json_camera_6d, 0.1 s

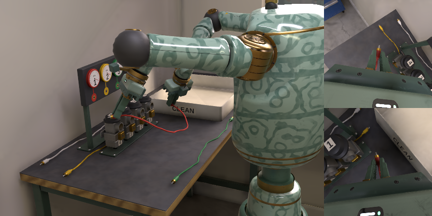R 38 -24 1594, -27 69 68, 80 -24 56, 12. L -144 17 1236, -47 86 17, -28 -33 90, 11. Camera 628, -4 -94 -34
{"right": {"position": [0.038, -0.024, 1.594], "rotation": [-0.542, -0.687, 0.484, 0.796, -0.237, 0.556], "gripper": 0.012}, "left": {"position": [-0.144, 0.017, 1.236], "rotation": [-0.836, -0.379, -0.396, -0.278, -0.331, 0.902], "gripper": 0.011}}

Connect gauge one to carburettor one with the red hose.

{"right": {"position": [0.038, -0.016, 1.578], "rotation": [-0.622, -0.660, 0.420, 0.717, -0.266, 0.644], "gripper": 0.001}, "left": {"position": [-0.137, -0.016, 1.249], "rotation": [-0.868, -0.417, -0.269, -0.124, -0.343, 0.931], "gripper": 0.000}}
